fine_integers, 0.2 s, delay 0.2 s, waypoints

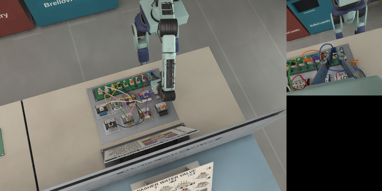R 391 -195 88, -77 1 -63, 1 100 1, 15. Base. Camera 1027 -538 1550, -34 15 -93, 34 94 3
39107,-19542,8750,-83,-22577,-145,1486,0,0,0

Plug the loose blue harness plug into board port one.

39073,-20017,7706,-54,-22572,32,1,23,-1,-1
